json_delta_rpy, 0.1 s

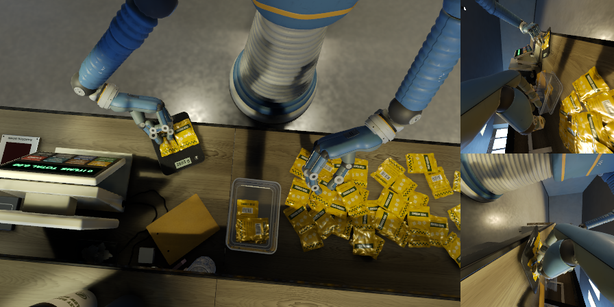R 684 -503 39, 68 36 -63, -45 89 3, 0, tips 25 67 198, 28 108 200, 11 70 120, -18 65 107. L 821 77 167, 76 -8 -64, 3 100 -9, 30, tips 26 -47 198, 37 -102 200, 7 -103 200, -22 -104 194. Camera 975 -214 1124, -23 -2 -97, -8 100 0

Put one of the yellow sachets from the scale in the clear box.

{"right": {"position": {"x": 0.2, "y": 0.4, "z": 0.0}, "thumb": {"thumb_x": 1.0, "thumb_y": 7.5, "thumb_z": -1.9}, "index": {"index_x": 1.0, "index_y": -8.0, "index_z": -1.0}, "middle": {"middle_x": 0.0, "middle_y": 0.0, "middle_z": -4.0}, "ring": {"ring_x": 0.0, "ring_y": 0.0, "ring_z": -4.0}}, "left": {"position": {"x": 0.1, "y": 0.4, "z": -0.1}, "grip": 0.20}}
